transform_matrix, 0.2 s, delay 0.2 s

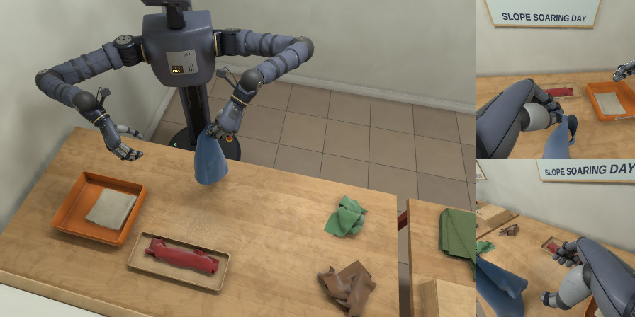R 558 -155 357, 0 70 -71, 100 1 0, 59, tips 14 10 124, 21 84 126, 4 84 126, -12 85 122, -27 87 109. L 556 99 395, -12 -61 -78, -98 20 0, 0, tips 14 -43 125, 21 -53 126, 4 -50 126, -13 -47 121, -28 -48 110. Base. Camera 1196 131 1219, -53 5 -85, 11 99 -1
right matrix: -0.005 1.000 -0.002 0.558 0.710 0.005 0.704 -0.155 0.704 0.002 -0.710 0.357; gripper: 0.059; thumb: 0.014 0.010 0.124; index: 0.021 0.084 0.126; middle: 0.004 0.084 0.126; ring: -0.012 0.085 0.122; little: -0.027 0.087 0.109
left matrix: -0.151 -0.981 -0.124 0.556 -0.768 0.195 -0.610 0.099 0.623 0.004 -0.782 0.395; gripper: 0.000; thumb: 0.014 -0.043 0.125; index: 0.021 -0.053 0.126; middle: 0.004 -0.050 0.126; ring: -0.013 -0.047 0.121; little: -0.028 -0.048 0.110
base: 0.000 0.000 0.000

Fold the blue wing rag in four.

right matrix: -0.006 1.000 -0.002 0.558 0.544 0.005 0.839 -0.166 0.839 0.004 -0.544 0.341
left matrix: -0.190 -0.974 -0.123 0.555 -0.822 0.226 -0.523 0.088 0.537 0.001 -0.843 0.414; thumb: 0.017 -0.062 0.119; index: 0.020 -0.041 0.122; middle: 0.005 -0.044 0.123; ring: -0.013 -0.047 0.122
